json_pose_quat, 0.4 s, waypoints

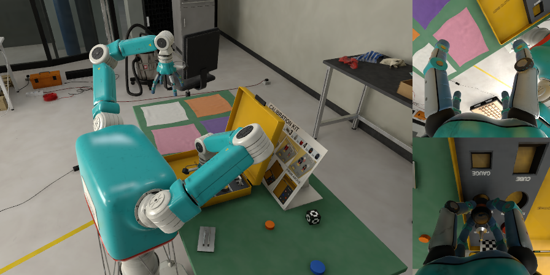R 321 -50 74, 0 0 -100, 83 56 0, 30, tips 0 -21 123, 21 0 123, 0 22 123, -22 0 123. L 350 334 357, 0 0 -100, 0 -100 0, 126, tips 0 73 123, 73 0 123, 0 -73 123, -73 0 123. Base. Camera -164 -861 952, 42 71 -56, 86 -52 -1
{"right": {"position": [0.321, -0.050, 0.074], "rotation": [0.001, -0.467, -0.884, 0.000], "gripper": 0.030, "thumb": [0.000, -0.021, 0.123], "index": [0.021, 0.000, 0.123], "middle": [0.000, 0.022, 0.123], "ring": [-0.022, 0.000, 0.123]}, "left": {"position": [0.350, 0.334, 0.357], "rotation": [0.000, 1.000, 0.000, -0.001], "gripper": 0.126, "thumb": [0.000, 0.073, 0.123], "index": [0.073, 0.000, 0.123], "middle": [0.000, -0.073, 0.123], "ring": [-0.073, 0.000, 0.123]}, "base": [0.000, 0.000, 0.000]}

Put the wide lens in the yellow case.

{"right": {"position": [0.320, -0.050, 0.064], "gripper": 0.016, "thumb": [0.000, -0.010, 0.118], "index": [0.005, 0.000, 0.115], "middle": [0.000, 0.004, 0.115], "ring": [-0.007, 0.000, 0.116]}, "base": [0.000, 0.000, 0.001]}
